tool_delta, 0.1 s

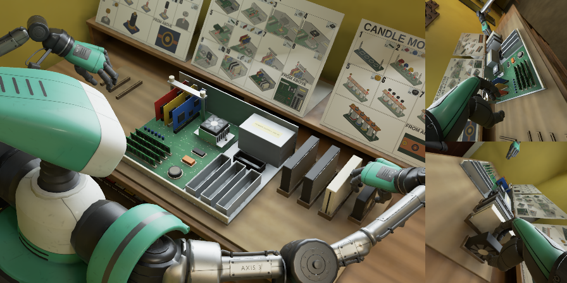R 384 939 837, 8 93 37, -78 -17 61, 39, tips 15 19 124, 23 73 126, 6 74 125, -10 40 66, -22 39 59. L -301 822 1130, 15 93 34, -96 5 29, 30, tips 14 -24 124, 24 -69 125, 7 -70 125, -10 -40 66, -21 -39 60. Base. Camera 1026, 0 68 74, 100 0 0

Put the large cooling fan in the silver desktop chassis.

R500500500500500500488t500508500i500491500m500492500r500500500l500500500 L500500500500500500501t500500500i500500500r500500500l500500500 B500500500
